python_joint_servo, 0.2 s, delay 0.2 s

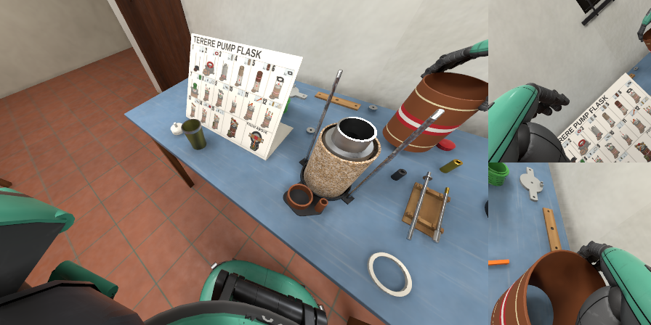R joints 107 53 -85 68 100 -63 -19, 678 -313 195, 0 0 -100, 85 53 0, 96, tips 16 -21 117, 21 119 115, 4 118 119, -13 115 117, -28 111 97. L joints 78 74 0 99 105 -98 -6, 432 371 471, 30 -21 -93, -76 54 -36, 96, tips 15 12 123, 21 -106 124, 4 -106 125, -13 -107 122, -28 -104 102. Torso joints 159. Base. Head 19 41. Camera 179 27 449, 53 24 -81, 31 -95 -8
right.servo_j([1.875, 0.921, -1.481, 1.182, 1.750, -1.105, -0.327])
right.gripper.move(0.096)
right.move_thumb(0.016, -0.021, 0.117)
right.move_index(0.021, 0.119, 0.115)
right.move_middle(0.004, 0.118, 0.119)
right.move_ring(-0.013, 0.115, 0.117)
right.move_little(-0.028, 0.111, 0.097)
left.servo_j([1.353, 1.286, 0.002, 1.730, 1.830, -1.702, -0.108])
left.gripper.move(0.096)
left.move_thumb(0.015, 0.012, 0.123)
left.move_index(0.021, -0.106, 0.124)
left.move_middle(0.004, -0.106, 0.125)
left.move_ring(-0.013, -0.107, 0.122)
left.move_little(-0.028, -0.104, 0.102)
torso.move(0.159)
base.move(0.000, 0.000, 0.000)
head.move(0.330, 0.721)

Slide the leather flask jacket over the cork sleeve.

right.servo_j([1.910, 0.845, -1.419, 1.094, 1.825, -1.226, -0.498])
right.move_thumb(0.014, -0.009, 0.121)
right.move_index(0.021, 0.112, 0.118)
right.move_middle(0.004, 0.109, 0.122)
right.move_ring(-0.012, 0.111, 0.119)
left.servo_j([1.348, 1.287, 0.006, 1.731, 1.831, -1.701, -0.109])
